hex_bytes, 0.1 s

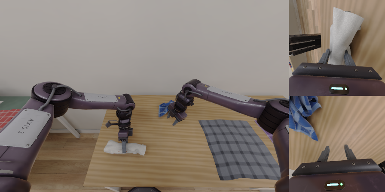R 177 616 386, -17 99 0, 49 8 -87, 49. L -110 649 226, 0 81 -59, -1 59 81, 46. Base. Head 0 45. Camera 1533, 0 71 70, 100 0 0

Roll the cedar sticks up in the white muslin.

8008008008008008008D37FF8847FC7CE8018049CD800800800800800
